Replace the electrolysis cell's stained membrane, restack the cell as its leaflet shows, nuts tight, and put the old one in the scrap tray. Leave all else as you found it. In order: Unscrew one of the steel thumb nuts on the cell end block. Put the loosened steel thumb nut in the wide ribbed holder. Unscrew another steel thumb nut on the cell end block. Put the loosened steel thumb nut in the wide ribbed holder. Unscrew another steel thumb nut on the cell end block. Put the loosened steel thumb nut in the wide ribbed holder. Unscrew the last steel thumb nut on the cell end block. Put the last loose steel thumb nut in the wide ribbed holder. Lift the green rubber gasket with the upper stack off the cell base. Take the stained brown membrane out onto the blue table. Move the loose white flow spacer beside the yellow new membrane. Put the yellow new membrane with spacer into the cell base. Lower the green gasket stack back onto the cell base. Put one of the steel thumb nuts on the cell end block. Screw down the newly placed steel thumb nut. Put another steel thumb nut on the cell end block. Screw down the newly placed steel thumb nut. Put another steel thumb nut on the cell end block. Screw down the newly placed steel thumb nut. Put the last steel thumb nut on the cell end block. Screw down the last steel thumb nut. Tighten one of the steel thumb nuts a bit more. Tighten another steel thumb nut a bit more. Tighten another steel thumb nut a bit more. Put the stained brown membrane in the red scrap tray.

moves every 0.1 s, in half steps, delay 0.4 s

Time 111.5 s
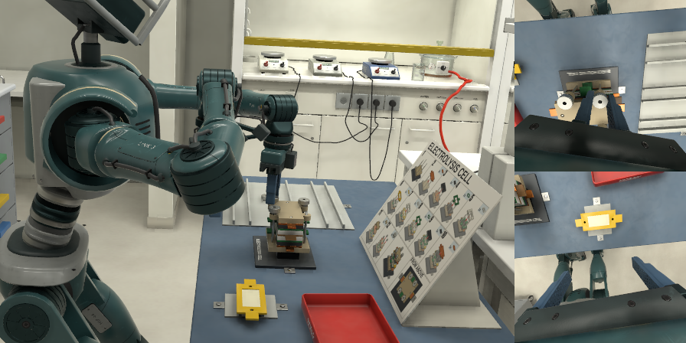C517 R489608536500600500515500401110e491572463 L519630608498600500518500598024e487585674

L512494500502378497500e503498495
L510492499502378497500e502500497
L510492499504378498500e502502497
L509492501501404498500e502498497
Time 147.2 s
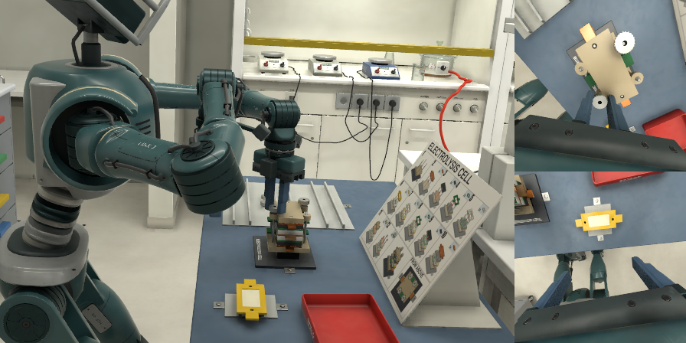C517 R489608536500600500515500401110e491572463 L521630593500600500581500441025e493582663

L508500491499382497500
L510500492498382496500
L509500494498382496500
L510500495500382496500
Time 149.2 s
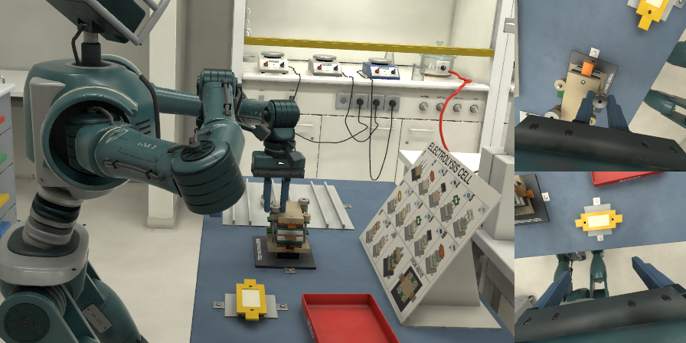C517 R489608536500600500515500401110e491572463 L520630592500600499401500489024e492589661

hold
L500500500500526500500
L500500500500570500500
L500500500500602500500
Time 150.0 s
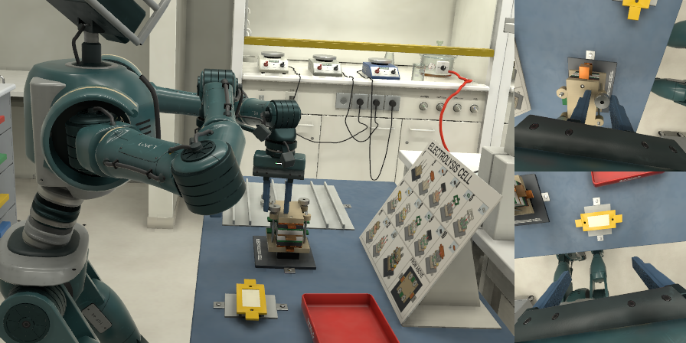C517 R489608536500600500515500401110e491572463 L521630592501600500402501521033e493589661

L500500500500616500500
L500500500500614500500
L500500500498614499500
L500500500498616499500
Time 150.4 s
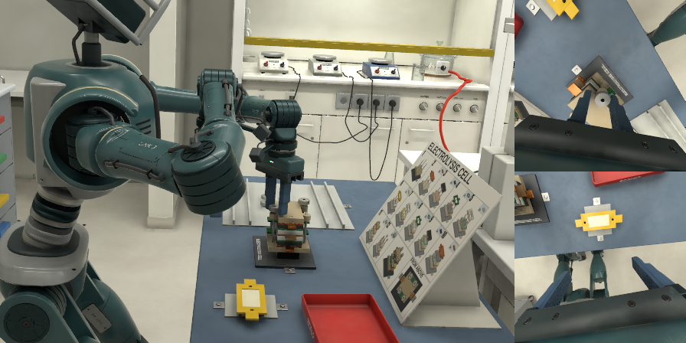C517 R489608536500600500515500401110e491572463 L521630592500600500449500586033e493587661

L500500500500616500500
L500500500500616500500
L500498500499614502500
L500498500499614502500
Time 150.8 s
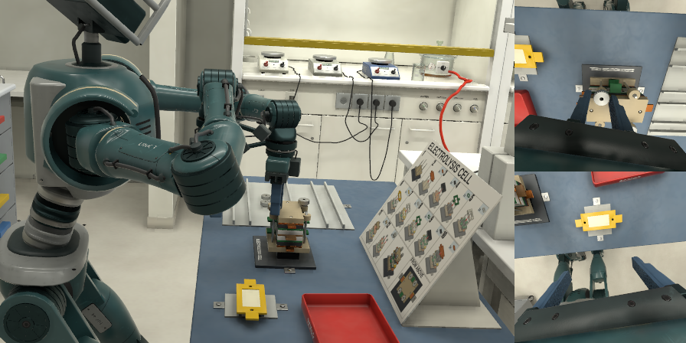C517 R489608536500600500515500401110e491572463 L521630592501600500528500596033e493585662

L500500500500616500500
L500502500498616499500
L500500500498614499500
L500500500500614500500
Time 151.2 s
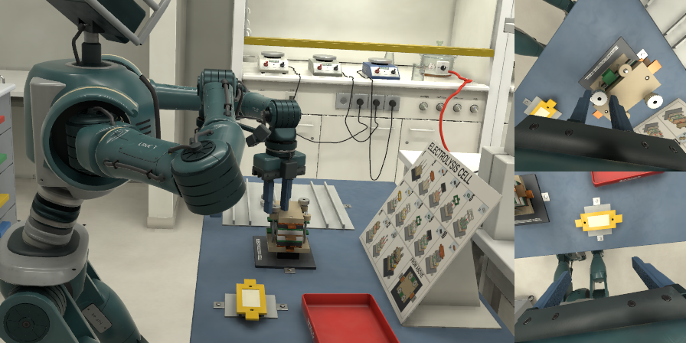C517 R489608536500600500515500401110e491572463 L521630592500600500590500544033e493584662

L500500500500616500500
L500500500500616500500
L502500501500614500500
L500500500500614500500
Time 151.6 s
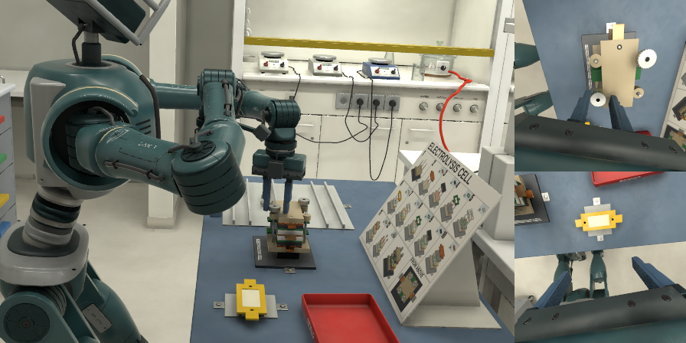C517 R489608536500600500515500401110e491572463 L521630592501600500593499464033e493583662

L500500500500616500500
L500500500500616500500
L500500500500614500500
L500500500500590500500
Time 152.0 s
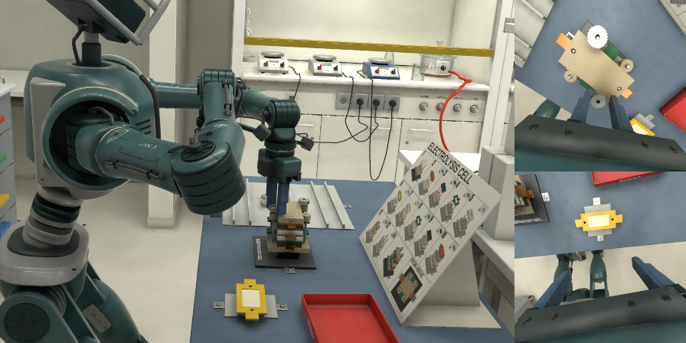C517 R489608536500600500515500401110e491572463 L521630592501600500537500407033e493582662

L500500500500548500500
hold
hold
hold
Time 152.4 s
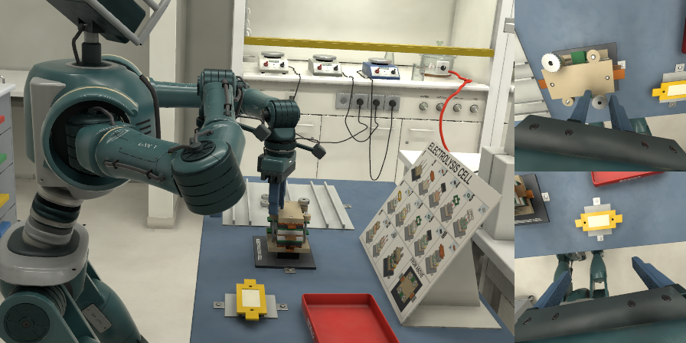C517 R489608536500600500515500401110e491572463 L521630592502600500458500409033e493581662

L500500500500500500467
hold
hold
hold
L502500501500474500500
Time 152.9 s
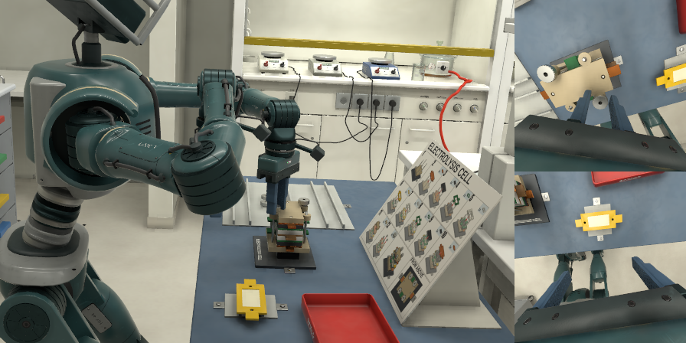C517 R489608536500600500515500401110e491572463 L521630592502600500447501415033e493581662

L502500501502430501500
L500500500502398501500
L500500500500386500500
L499500497500386500500
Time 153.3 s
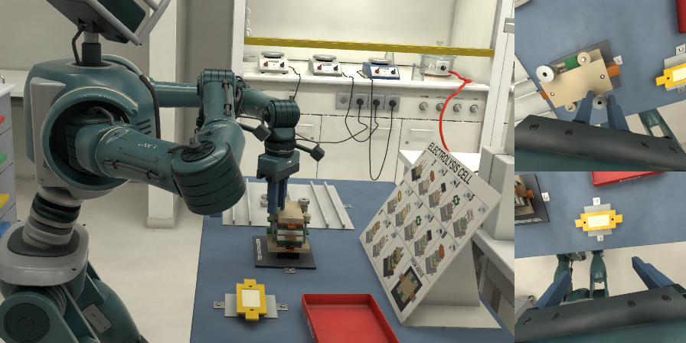C517 R489608536500600500515500401110e491572463 L521630592501600500448500415025e493581662

L499500497500386500500
L500500496500386500500
L502500494500384500500
L502500494501384498500
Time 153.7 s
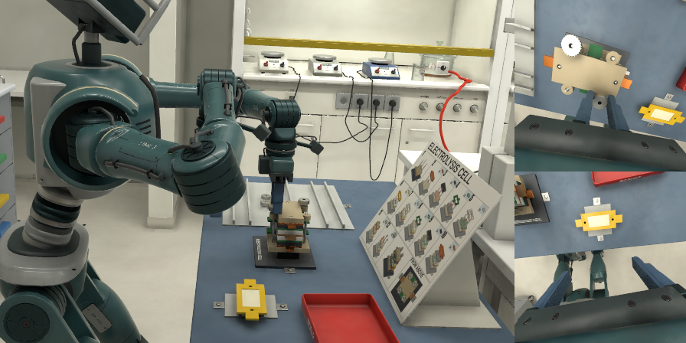C517 R489608536500600500515500401110e491572463 L521630593501600500517500402025e493581662

L503500492501384498500
L504500490500386500500
L505500489498386499500
L506500490498384499500
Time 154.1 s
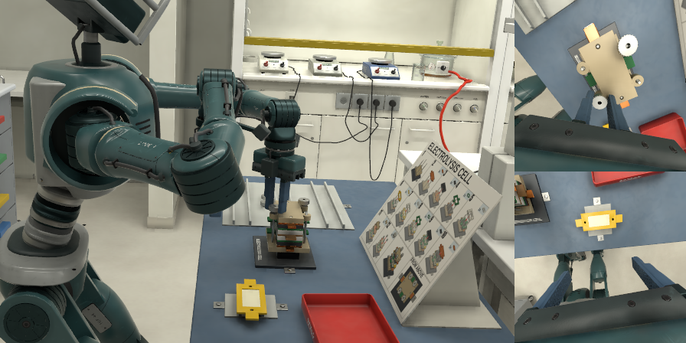C517 R489608536500600500515500401110e491572463 L521630594500600500584500446025e493582663

L509500489499384497500
L509500489498384496500
L511498490498384496500
L513498491499384494500
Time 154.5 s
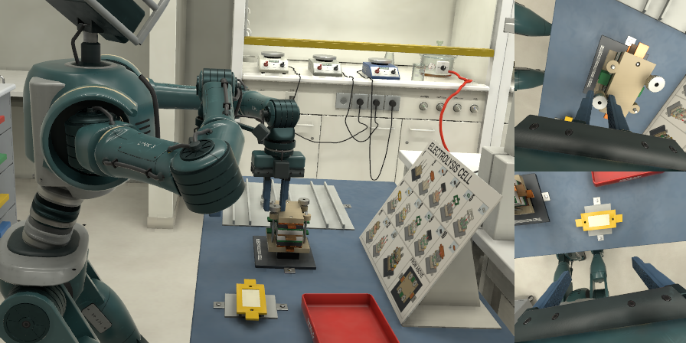C517 R489608536500600500515500401110e491572463 L520630594500600501597500525025e493583662

L514498492499384494500
L513496494499384494500
L512496496500384496500
L509496496500384496500
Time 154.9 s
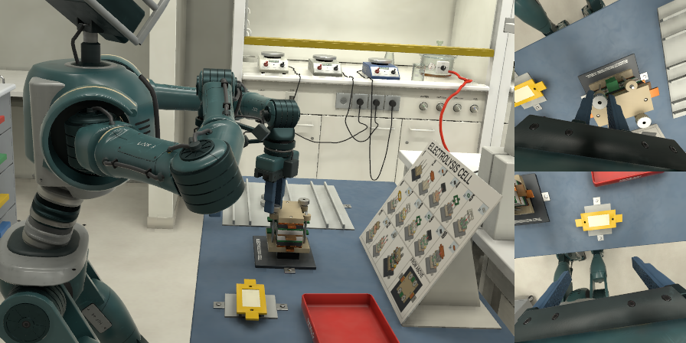C517 R489608536500600500515500401110e491572463 L519630593498600501548500588025e493584662

L511494497502384497500
L511494497502384497500
L510494499502384497500
L508492498502384497500e500510496
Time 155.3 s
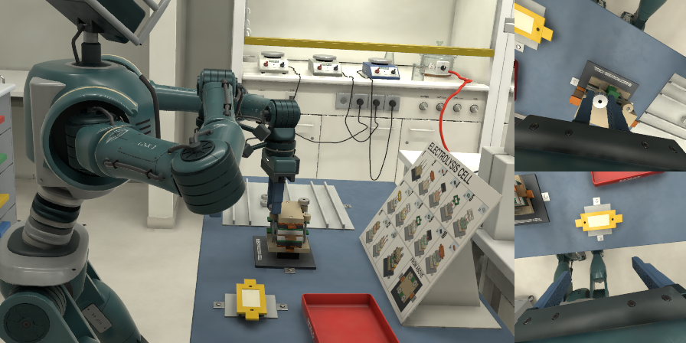C517 R489608536500600500515500401110e491572463 L520630593499600500467500595024e493585662

L508492498502384497500
L507492500501410498500
L507492500501454498500
L507492500501486498500
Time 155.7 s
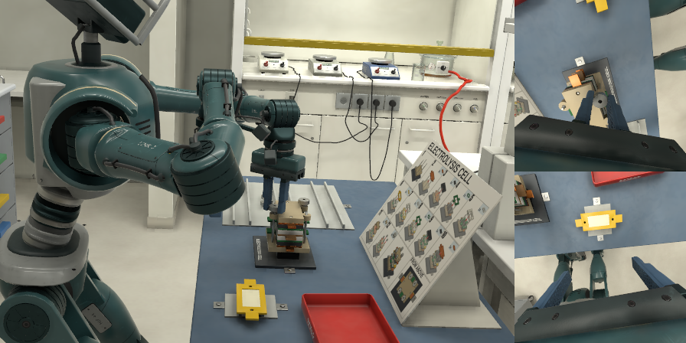C517 R489608536500600500515500401110e491572463 L520630592500600499408500540024e493587662

hold
hold
L507492500499500497514
L507492500499500497509
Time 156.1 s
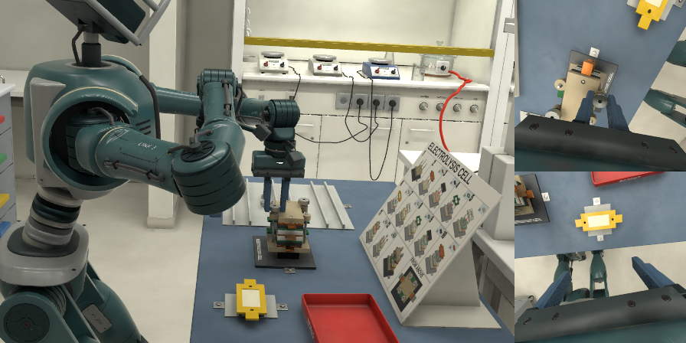C517 R489608536500600500515500401110e491572463 L520630592500600500401500489024e492589661

hold
hold
L500502500500526500500
L500506500500568500500
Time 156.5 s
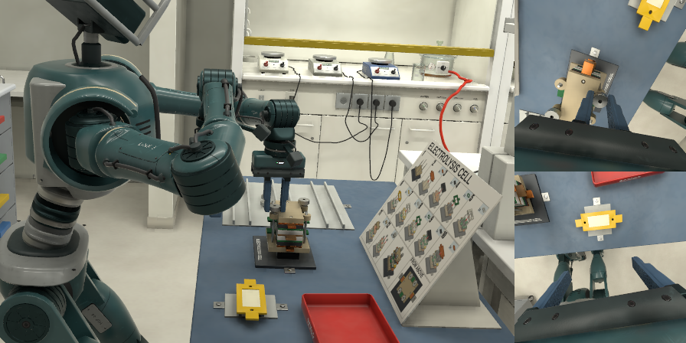C517 R489608536500600500515500401110e491572463 L521630592501600499401501488029e492589661

L500506500500600500500
L500504500500610500500
L500502500500610500500
L502502501500612500500
